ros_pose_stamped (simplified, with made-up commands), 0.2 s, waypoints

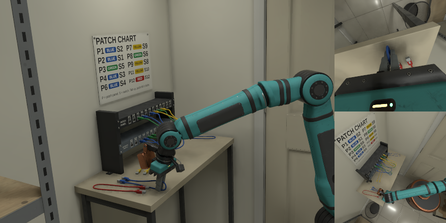R 613 452 14, 26 2 -97, -6 100 0, 4. Camera -175 1374 599, 60 -76 -23, -79 -61 -6
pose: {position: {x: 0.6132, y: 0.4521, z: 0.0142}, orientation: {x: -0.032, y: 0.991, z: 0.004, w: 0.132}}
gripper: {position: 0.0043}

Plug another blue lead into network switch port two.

pose: {position: {x: 0.6134, y: 0.4495, z: 0.0175}, orientation: {x: -0.029, y: 0.991, z: 0.029, w: 0.130}}
gripper: {position: 0.0000}
